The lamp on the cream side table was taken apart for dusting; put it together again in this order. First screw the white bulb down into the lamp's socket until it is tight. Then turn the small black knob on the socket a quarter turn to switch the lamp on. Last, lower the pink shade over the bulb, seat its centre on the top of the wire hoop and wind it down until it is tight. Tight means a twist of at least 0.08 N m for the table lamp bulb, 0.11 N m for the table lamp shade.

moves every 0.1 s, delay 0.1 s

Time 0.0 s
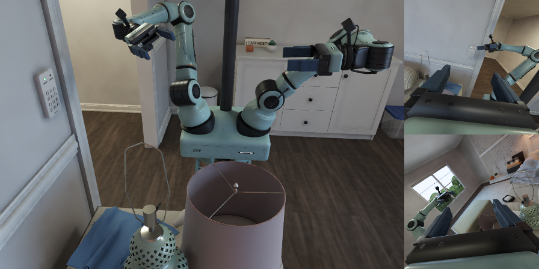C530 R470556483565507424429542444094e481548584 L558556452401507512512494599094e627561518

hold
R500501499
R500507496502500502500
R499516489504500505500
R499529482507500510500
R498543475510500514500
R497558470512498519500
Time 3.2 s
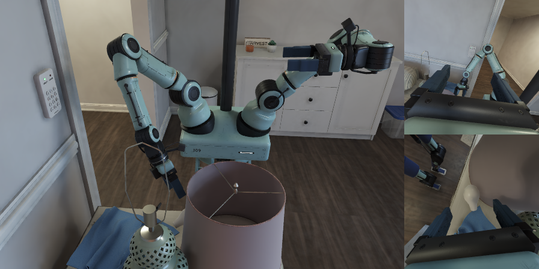C530 R481680459541590485541467415094e437565505 L558556452401507512512494599094e627561518

R503507499500501500474
R506515498
R513528496500502500500
R518538494500502500500
R520543494500502500500
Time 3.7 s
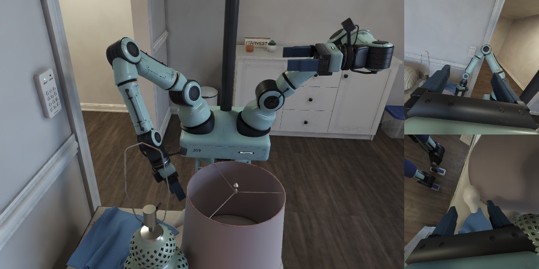C530 R484686458541590484540467414068e437570499 L558556452401507512512494599094e627561518

R519541494500502500500
R515533495
R511526496
R509522497
R509520497
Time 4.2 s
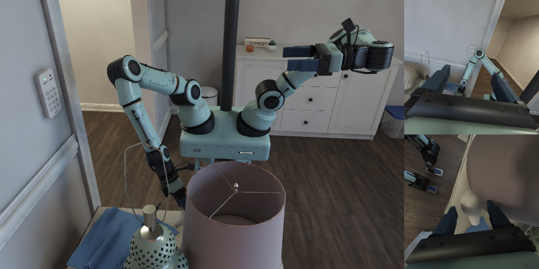C530 R489699456541590484539467414068e440580488 L558556452401507512512494599094e627561518

R508519497
R508517497
R508515498
R506513497
hold
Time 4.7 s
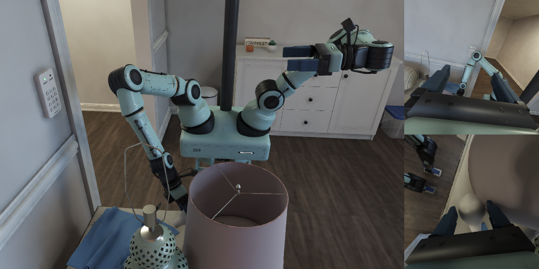C530 R492705455541590483538467414068e441586483 L558556452401507512512494599094e627561518

hold
R501502500
R501501500
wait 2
R501500500501500500495
hold
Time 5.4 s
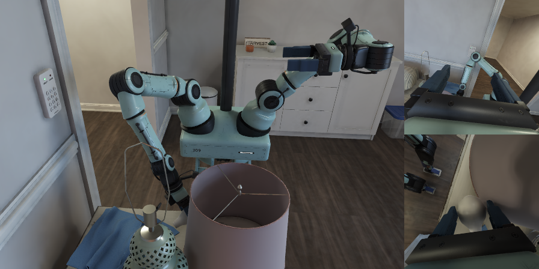C530 R492706454541590484538467414068e441586483 L558556452401507512512494599094e627561518

R500500500500500500495
hold
R499500500500500500495
hold
R500500500500500500495
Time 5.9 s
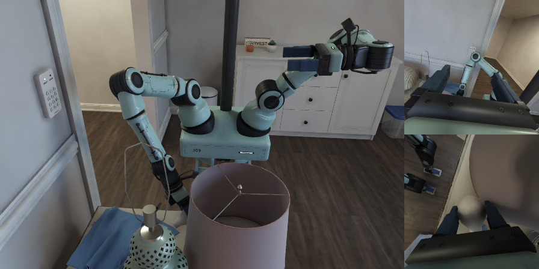C530 R493706454541590484538467414059e441586483 L558556452401507512512494599094e627561518

hold
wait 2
R497492501
R494482502500501500500
R488465500499503500500
R483451496498507499500
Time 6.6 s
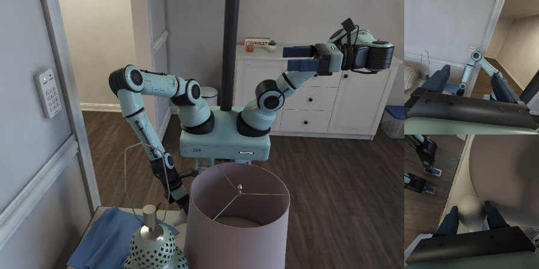C530 R491702455541590483538467413058e441583485 L558556452401507512512494599094e627561518

R481440484496516497500
R481435471493525495500
R484434456490535493500
R486434446487542491500
R487434442485546488500
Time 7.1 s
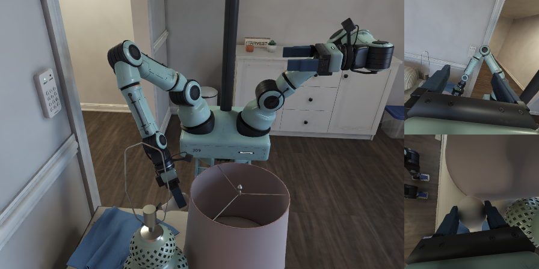C530 R484678444537585462506457410058e439567501 L558556452401507512512494599094e627561518

R487434443483547485500
R487434448482545481500e501484522
R488434454480543478500e498489520
R488434460479540475500
R489433465477538472500
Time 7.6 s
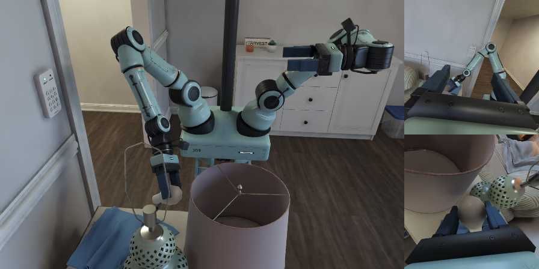C530 R479653424520564426446445437058e440560510 L558556452401507512512494599094e627561518

R489433472476534468500
R490432478474531466500
R490433485473527464500
R491433490472524463500
R491436495472521464500
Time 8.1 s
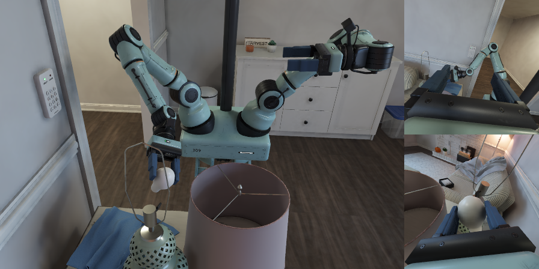C530 R475628416505529405408465484058e436560514 L558556452401507512512494599094e627561518

R491442497473518466500
R492453499478514472500
R494466500483510479500
R497480500490506488500
R498490500
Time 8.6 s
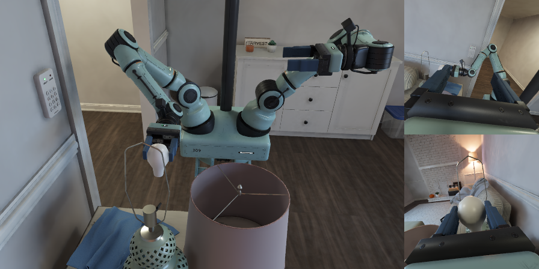C530 R472610415492502400400498508058e432564514 L558556452401507512512494599094e627561518

hold
hold
hold
hold
R500500492500498500500
R500500483500496500500
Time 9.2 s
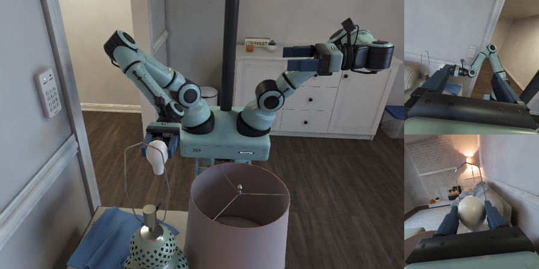C530 R472609415491500400400500509058e432565513 L558556452401507512512494599094e627561518

R498501469500493500500
R498502457500490500500
R497502450500489500500
R496502448500489500500
R496502453
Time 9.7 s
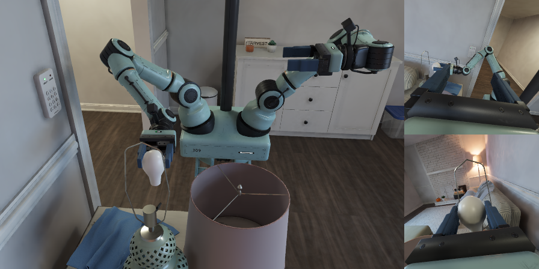C530 R471609400503500400400500497058e428573509 L558556452401507512512494599094e627561518

R497503459501495501500
R498503466
R499503471
R499503478500499500500
R499503484
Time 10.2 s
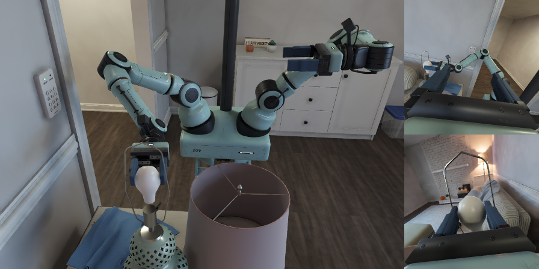C530 R470610386507501400400499493058e427580501 L558556452401507512512494599094e627561518

hold
hold
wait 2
R500500500
R500502500
R500504501
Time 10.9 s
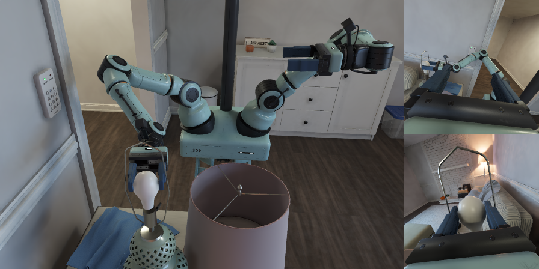C530 R470611384508500400400499492058e427582500 L558556452401507512512494599094e627561518

R501505501
R501506501
R500506500
R500507499
R500500499
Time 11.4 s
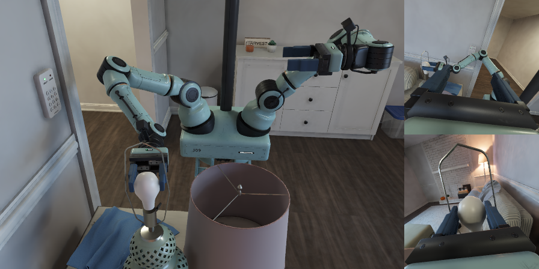C530 R470612384507499400400499493058e427583500 L558556452401507512512494599094e627561518

hold
hold
hold
hold
hold
R499500498500510500500
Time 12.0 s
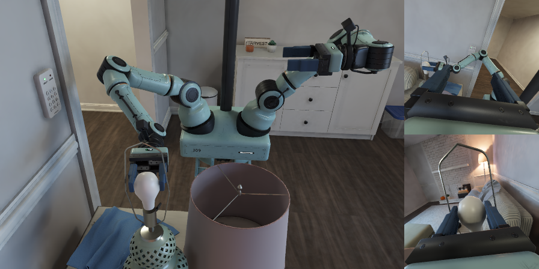C530 R470612384508500400400499492058e427583500 L558556452401507512512494599094e627561518

R498500498500520500500
R498501499500528500500
R497501500500530500500
R498501501500523500500
hold
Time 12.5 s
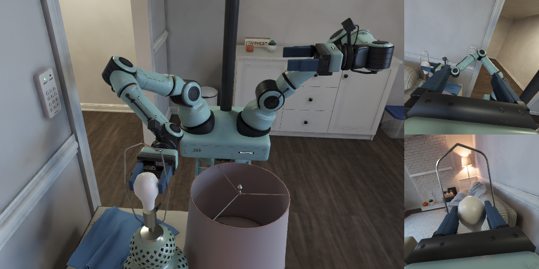C530 R469612384478500402402499522058e435581491 L558556452401507512512494599094e627561518

hold
hold
hold
hold
R502505506500500500510
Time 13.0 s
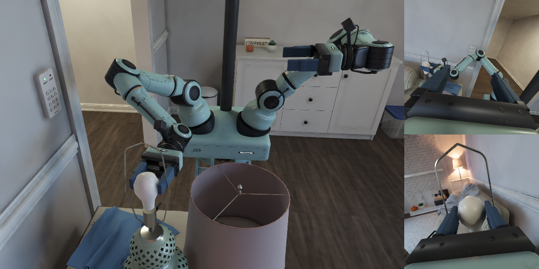C530 R469612384473500404404499527058e436582490 L558556452401507512512494599094e627561518

R504508513500499500507
R505508518500496500500
R504505519500491500500
R500501516500483500500
R498500512500474499500
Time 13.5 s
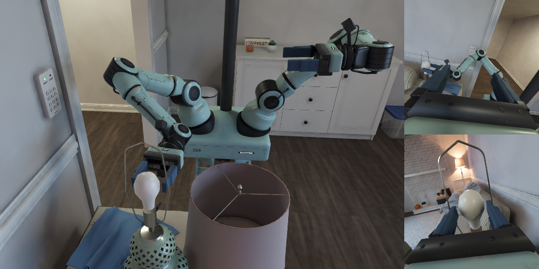C530 R470614389478500402402499522065e435581491 L558556452401507512512494599094e627561518

R496500507500467499500
R495501503500464499500
R497501497500466500500
R497502492500470501500
R498502488500479501500
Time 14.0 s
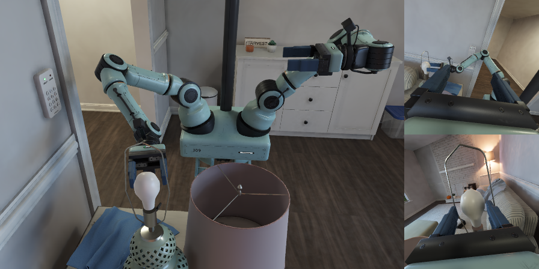C530 R470614391519499402402501481065e423582505 L558556452401507512512494599094e627561518

R499502486500486501500
hold
hold
hold
R500500498
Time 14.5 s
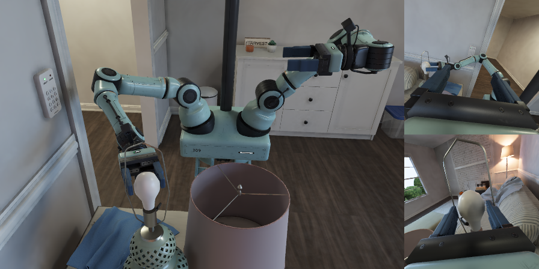C530 R470614387535500406406500465065e417595507 L558556452401507512512494599094e627561518

hold
hold
R501500500500505500492
R501500501500512500500
R503500502500524500500
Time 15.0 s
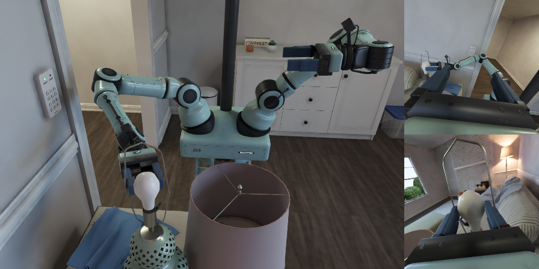C530 R470614387531499405405500469059e418592506 L558556452401507512512494599094e627561518

R502500503500536500500
R501500502501547500500
R499500502501553500500
R499501501502552501500
R500501501502546501500
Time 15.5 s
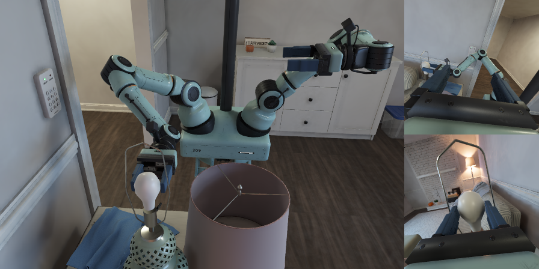C530 R470614387476498403403502524059e436581491 L558556452401507512512494599094e627561518

R501501501502533501500
hold
hold
hold
hold
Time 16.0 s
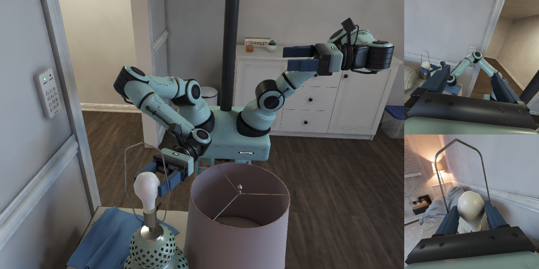C530 R470614387450500414414501550059e445585481 L558556452401507512512494599094e627561518

hold
R502501502501499500506
R503501505501498500500
R505500509500494500500
R505499512500487500500
R502499512499475500500
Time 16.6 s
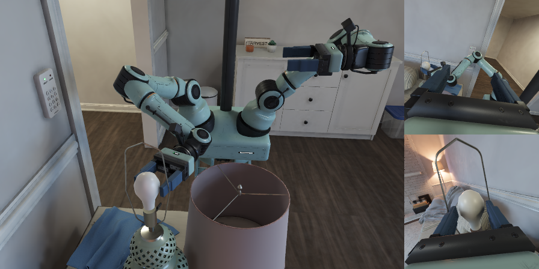C530 R471614388452500412412500548065e444584483 L558556452401507512512494599094e627561518

R498499511499464500500
R495500508500456500500
R494501505500451500500
R496502499501453501500
R496504494502458502500
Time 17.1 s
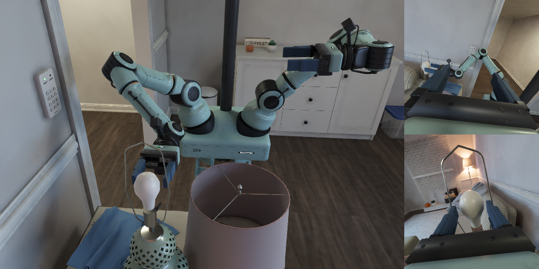C530 R470613391500498400400502500065e428579502 L558556452401507512512494599094e627561518

R497504490502469502500
R497504488501480502500
R498503490
hold
hold
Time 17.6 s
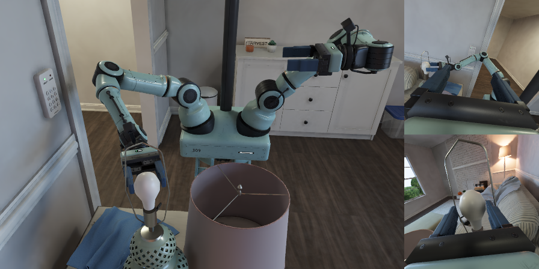C530 R470614387534500406406500466065e419591506 L558556452401507512512494599094e627561518

hold
hold
R501500500500505500492
R502500501500511500500
R503499502500523499500
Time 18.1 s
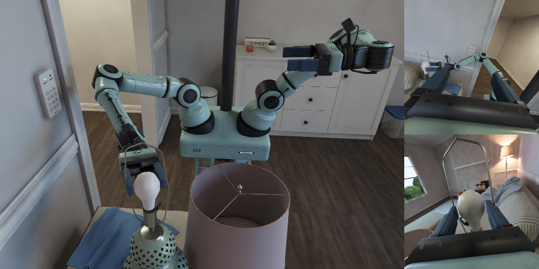C530 R470614387532500405405500468059e420588506 L558556452401507512512494599094e627561518

R502499503500534499500
R501499502500545500500
R499500502501553501500
R498501501502553502500
R499501501502548502500
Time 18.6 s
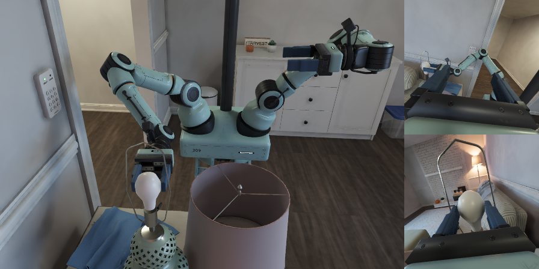C530 R470614387484499401401502516059e437579491 L558556452401507512512494599094e627561518

R500501501502534501500
R501501501501520501500
hold
hold
hold
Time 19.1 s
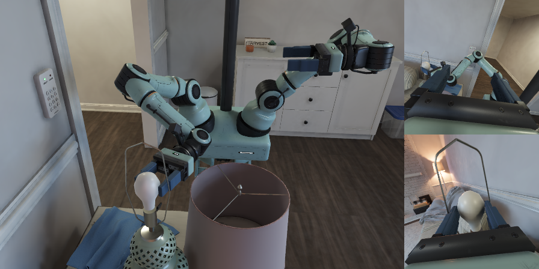C530 R470614387450499414414500550059e447584481 L558556452401507512512494599094e627561518

hold
R502501502501500500506
R503501505501498500500
R504500509500494500500
R504499512500487500500
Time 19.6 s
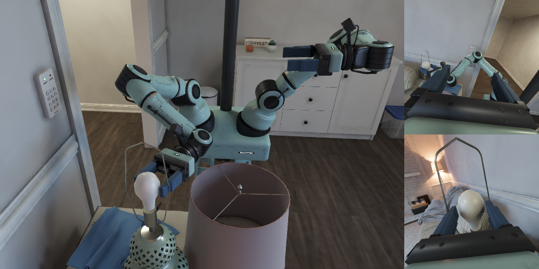C530 R470615388450500413413500550065e446583481 L558556452401507512512494599094e627561518

R502499512499475500500
R498499511499464500500
R495500508500456500500
R494500505501452500500
R495502500501454501500
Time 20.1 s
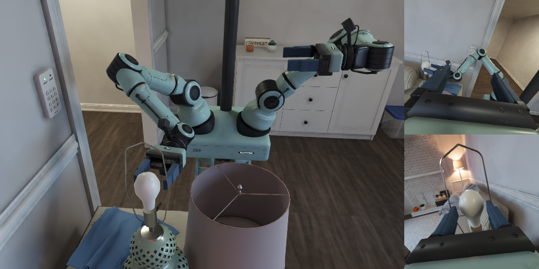C530 R470614391486498401401501514065e433576498 L558556452401507512512494599094e627561518

R497503494502458501500e451536535
R497504490502469502500e458549520
R497503487501479502500e469549508
R498502490e482535501
Re492520499
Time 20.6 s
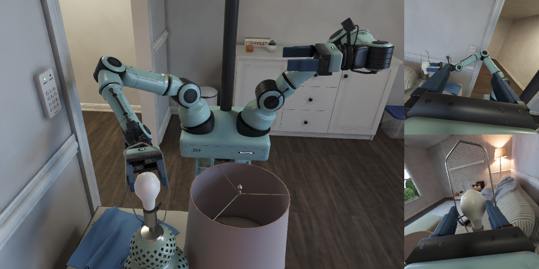C530 R470614388532500405405500468065e419589506 L558556452401507512512494599094e627561518

R499500497
hold
hold
hold
R501500500500505500492
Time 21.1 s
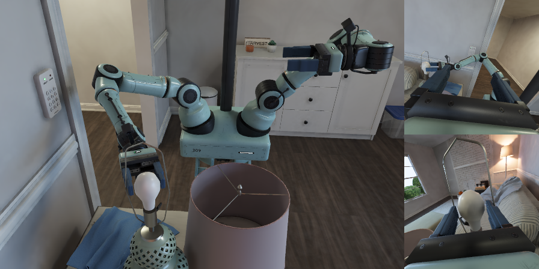C530 R470614387534500406406500466065e418591506 L558556452401507512512494599094e627561518

R501500500500511499500
R502500501500523499500
R502500502500534499500
R501500502500545500500
R499500502501553501500
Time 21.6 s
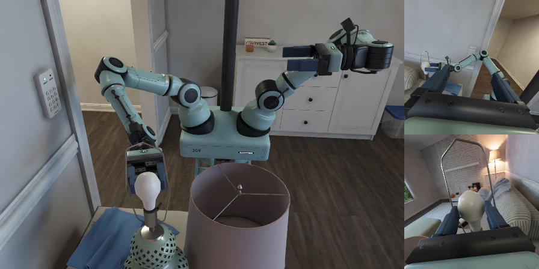C530 R470614387511499401401501489059e429580499 L558556452401507512512494599094e627561518

R499501501502553501500
R500501501502548501500
R500501501502534501500
hold
R500502501501509501500
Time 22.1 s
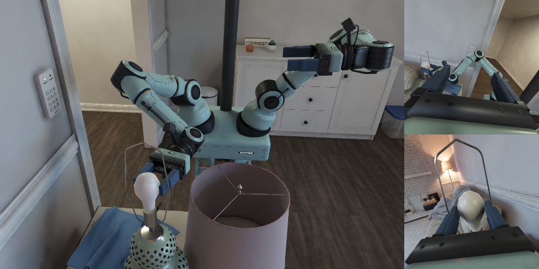C530 R470614387453499412412501547059e446583482 L558556452401507512512494599094e627561518

hold
R500501500
hold
R500501500501500500506
R501501502
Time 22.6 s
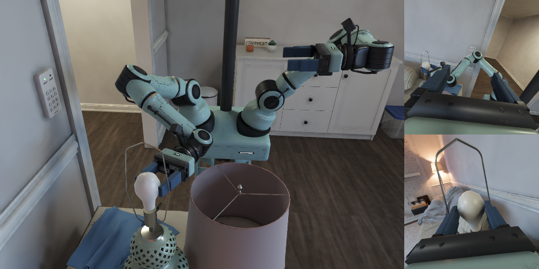C530 R470614387449499414414500551059e447584481 L558556452401507512512494599094e627561518

R502501504500499500500
R504499508500494500500
R504499512500488500500
R502499512500477500500
R499499511499465499500
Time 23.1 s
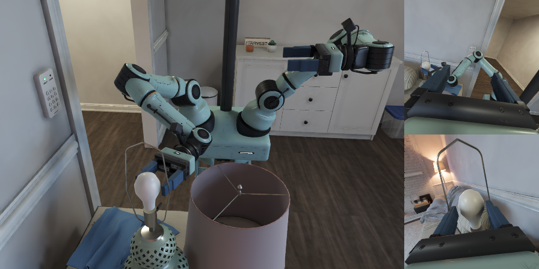C530 R471614390455500411411500545065e443581485 L558556452401507512512494599094e627561518

R496499508499456499500
R494500505500451500500
R495502500501452501500
R497504495502457502500e452532536
R497505490502468502500e459544520
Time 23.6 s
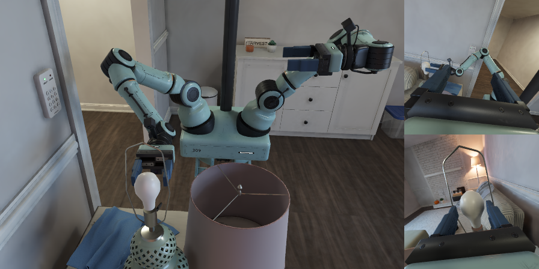C530 R470613391510498401401501490065e426579504 L558556452401507512512494599094e627561518

R497504488501479502500e470545508
R498502489e483533501
hold
hold
hold
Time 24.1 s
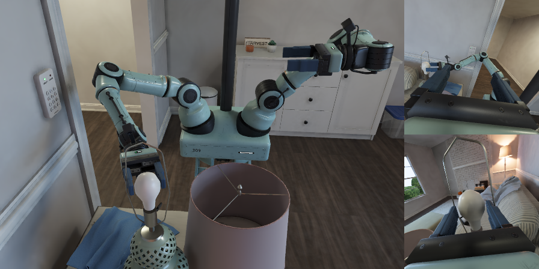C530 R470615387533500406406500467065e419590506 L558556452401507512512494599094e627561518

hold
hold
R500500500
R501500500500502500492
R501500500500506500500
R502500500500514500500
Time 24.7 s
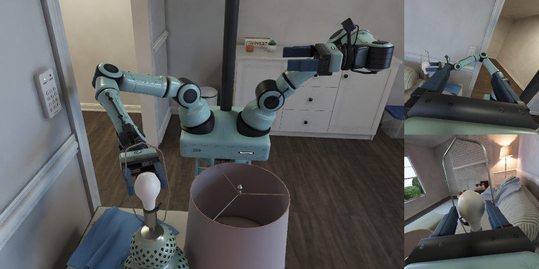C530 R470615387533500405405500467059e419589506 L558556452401507512512494599094e627561518

R502500501500525499500
R502499502500537499500
R501500502500548500500
R500500501501553501500
R499501500502552501500
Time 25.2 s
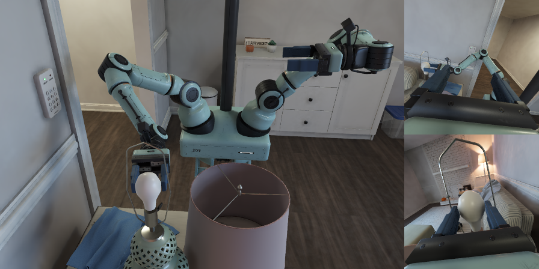C530 R470614387494498400400502506059e434579494 L558556452401507512512494599094e627561518

R500501500502544501500
R500502501502530501500
hold
hold
hold
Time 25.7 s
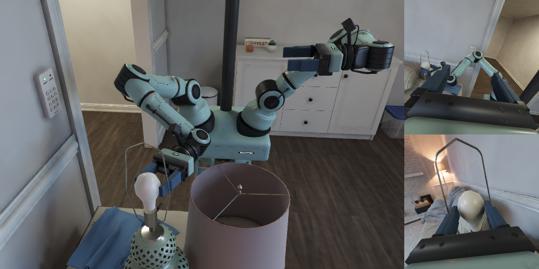C530 R470614387450500413413500550059e446584481 L558556452401507512512494599094e627561518

R500501499
hold
R500501500501500500506
R501501502
R503500505500498500500
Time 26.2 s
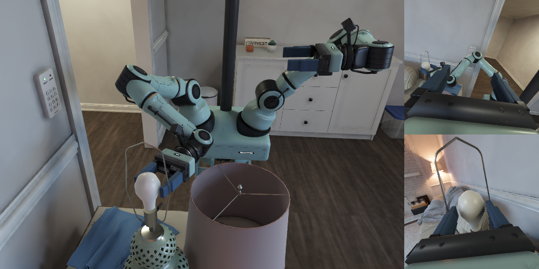C530 R470615387449500414414500551065e447584480 L558556452401507512512494599094e627561518

R505499509500493500500
R504499512499485500500
R501499512500473500500
R497499510499462500500
R495499507500454500500
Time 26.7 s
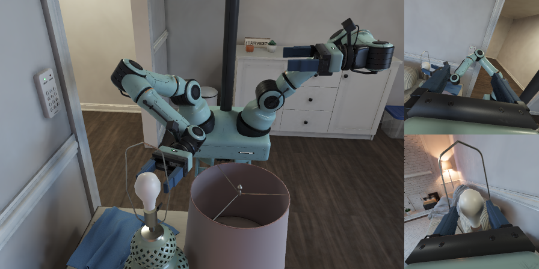C530 R471614391469499405405501531065e439579489 L558556452401507512512494599094e627561518

R495501504500451500500
R496502498501453501500
R497504493502460502500e454537532
R497504489502471502500e463545517
R497503488501482502500e474542506
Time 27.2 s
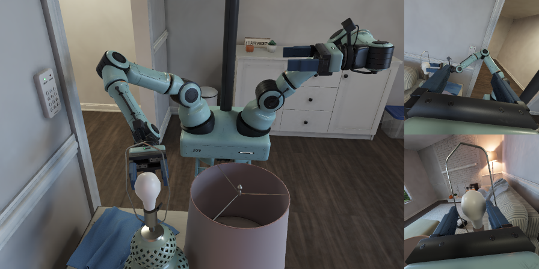C530 R470614389526499403403501474065e423583506 L558556452401507512512494599094e627561518

R499502491e486528500
hold
hold
R499500499
hold
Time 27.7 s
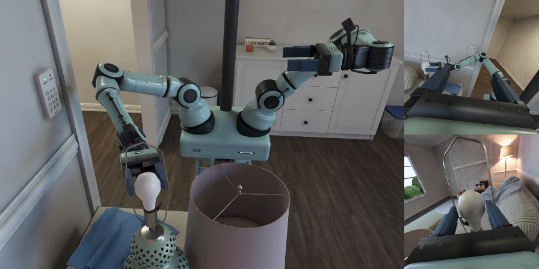C530 R470615387533500406406500467065e419590506 L558556452401507512512494599094e627561518

hold
R501500500500505499492
R501500501500512499500
R502500502500523499500
R502500503500534500500
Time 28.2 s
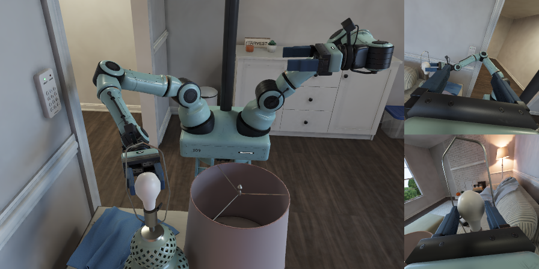C530 R470615387528499404404500472059e420588505 L558556452401507512512494599094e627561518

R502499502500545500500
R500500502501553501500
R499501501502553501500
R500501501502548501500
R500501501502534501500
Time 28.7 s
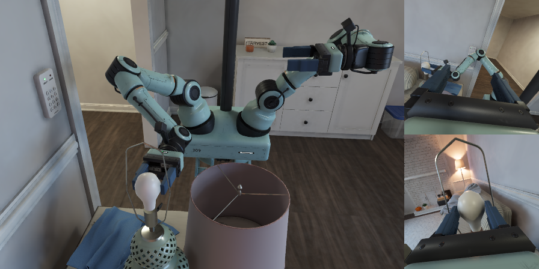C530 R470614387464499407407501536059e441581486 L558556452401507512512494599094e627561518

R501501501
R500501501501509500500
hold
hold
hold
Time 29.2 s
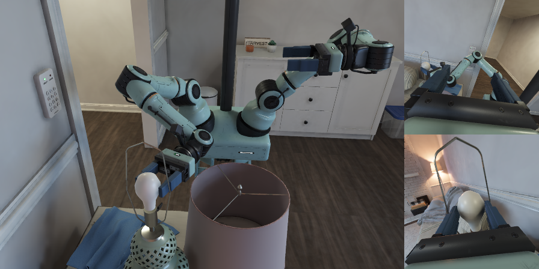C530 R470615387448500414414501552059e447584480 L558556452401507512512494599094e627561518

R502501502501500500506
R503501505500498500500
R505500509500494500500
R505499512500487500500
R502499512500476500500
